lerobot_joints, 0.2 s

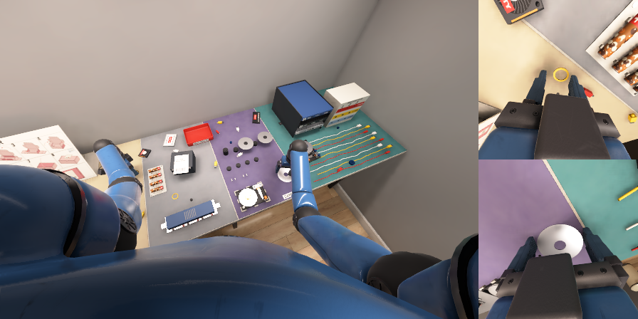R joints -2 20 75 0 -95 -2, 558 -196 12, 0 0 -100, 7 -100 0, 94. L joints 52 38 47 0 -85 -85, 430 662 25, 0 0 -100, -55 -84 0, 46. Torso joints 730. Base. Camera 98 10 821, 52 7 -85, 14 -99 0
{"right_j1.pos": -2.3, "right_j2.pos": 19.9, "right_j3.pos": 74.9, "right_j4.pos": 0.0, "right_j5.pos": -94.8, "right_j6.pos": -2.0, "right_grip.pos": 100, "left_j1.pos": 51.9, "left_j2.pos": 38.0, "left_j3.pos": 47.3, "left_j4.pos": 0.0, "left_j5.pos": -85.1, "left_j6.pos": -85.2, "left_grip.pos": 49, "t1.pos": 730.0, "forward.pos": 0.0, "left.pos": 0.0, "turn_left.pos": 0.0}

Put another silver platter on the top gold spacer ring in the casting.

{"right_j1.pos": -2.3, "right_j2.pos": 20.0, "right_j3.pos": 74.5, "right_j4.pos": 0.0, "right_j5.pos": -94.5, "right_j6.pos": -2.0, "right_grip.pos": 89, "left_j1.pos": 51.8, "left_j2.pos": 38.1, "left_j3.pos": 47.2, "left_j4.pos": 0.0, "left_j5.pos": -85.1, "left_j6.pos": -85.1, "left_grip.pos": 49, "t1.pos": 729.9, "forward.pos": 0.0, "left.pos": 0.0, "turn_left.pos": 0.0}
